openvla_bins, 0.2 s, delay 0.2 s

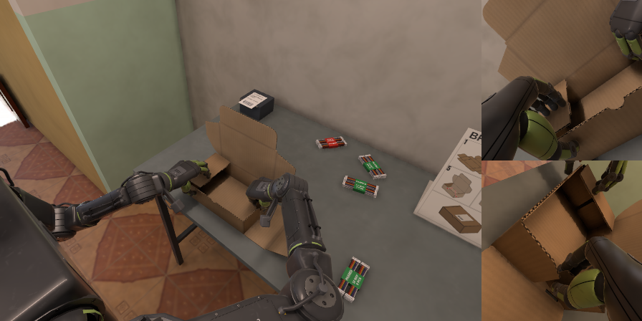R 64 144 898, 16 54 83, -81 -40 42, 0, tips 16 40 124, 20 55 126, 5 51 125, -13 47 121, -28 50 109. L -131 75 900, 26 40 88, -58 79 -19, 54, tips 15 -14 125, 21 -81 126, 4 -84 125, -12 -81 122, -28 -82 109. Base. Camera 759, 0 -72 -70

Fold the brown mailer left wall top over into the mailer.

128 128 128 128 128 128 0 128 128 128 128 128 128 128 128 128 128 128 128 128 128 128 128 128 127 128 128 128 102 128 129 128 128 129 128 128 130 128 128 131 128 128 131 128 128 128 128
